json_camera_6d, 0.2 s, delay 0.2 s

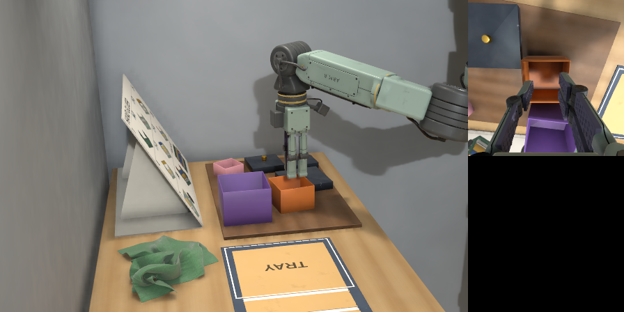R 134 22 1431, 4 94 34, 28 32 -91, 39. Base. Camera 620, -4 -94 -34
{"arm": {"position": [0.134, 0.022, 1.431], "rotation": [0.959, -0.136, 0.250, 0.281, 0.318, -0.906], "gripper": 0.039}, "base": [0.000, 0.000, 0.000]}

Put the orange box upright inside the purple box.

{"arm": {"position": [0.131, 0.026, 1.432], "rotation": [0.959, -0.132, 0.252, 0.282, 0.318, -0.905], "gripper": 0.039}, "base": [0.000, 0.000, 0.000]}
